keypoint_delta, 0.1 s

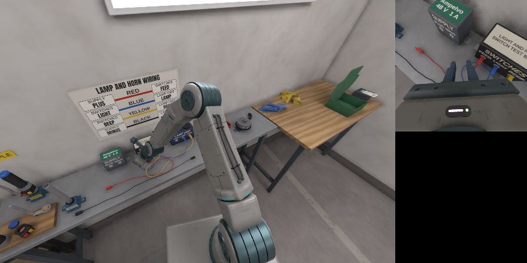R -330 691 479, -61 76 23, 33 -1 94, 25. Camera 780, 0 70 71, 100 0 0

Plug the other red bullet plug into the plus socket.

R483500494500500471485501475
